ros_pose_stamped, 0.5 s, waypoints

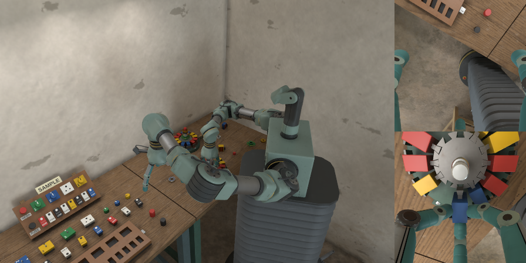R 387 -161 91, 0 0 -100, -87 50 0, 18, tips 0 -19 146, 15 9 145, -13 8 145. L 490 262 380, 0 0 -100, 50 -86 0, 142, tips 0 82 147, 71 -41 147, -71 -41 147. Base. Camera 144 1078 1159, 20 -81 -55, -97 -23 -2
right_pose: {position: {x: 0.3870, y: -0.1611, z: 0.0911}, orientation: {x: -0.501, y: 0.866, z: -0.001, w: 0.002}}
right_gripper: {position: 0.0184}
right_thumb: {thumb_x: 0.0000, thumb_y: -0.0191, thumb_z: 0.1455}
right_index: {index_x: 0.0151, index_y: 0.0091, index_z: 0.1450}
right_middle: {middle_x: -0.0128, middle_y: 0.0075, middle_z: 0.1450}
left_pose: {position: {x: 0.4896, y: 0.2624, z: 0.3803}, orientation: {x: 0.965, y: 0.261, z: -0.001, w: 0.002}}
left_gripper: {position: 0.1421}
left_thumb: {thumb_x: 0.0000, thumb_y: 0.0820, thumb_z: 0.1466}
left_index: {index_x: 0.0711, index_y: -0.0410, index_z: 0.1465}
left_middle: {middle_x: -0.0711, middle_y: -0.0410, middle_z: 0.1465}
base: {forward: 0.0000, left: 0.0000, turn_left: 0.000}

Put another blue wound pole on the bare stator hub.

right_pose: {position: {x: 0.3878, y: -0.1609, z: 0.0898}, orientation: {x: -0.503, y: 0.864, z: 0.002, w: 0.000}}
right_gripper: {position: 0.0034}
right_thumb: {thumb_x: 0.0000, thumb_y: -0.0091, thumb_z: 0.1415}
right_index: {index_x: 0.0041, index_y: -0.0018, index_z: 0.1380}
right_middle: {middle_x: -0.0078, middle_y: 0.0045, middle_z: 0.1430}
left_pose: {position: {x: 0.4897, y: 0.2625, z: 0.3802}, orientation: {x: 0.967, y: 0.257, z: -0.001, w: 0.002}}
base: {forward: 0.0000, left: 0.0001, turn_left: 0.000}
